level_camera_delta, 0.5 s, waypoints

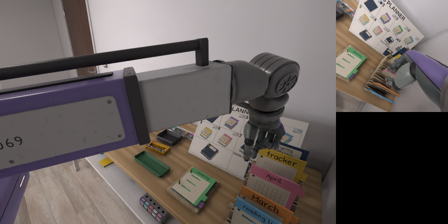R 221 262 339, -14 98 -15, 69 20 70, 16, tips 15 32 122, 24 63 123, 7 63 123, -8 31 78, -18 32 70. Base. Camera 517, 0 38 92, 100 -1 0

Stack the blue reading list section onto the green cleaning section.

R515525415531498471499t500500500i500499500m500499500r500500499l501500500 B500500500
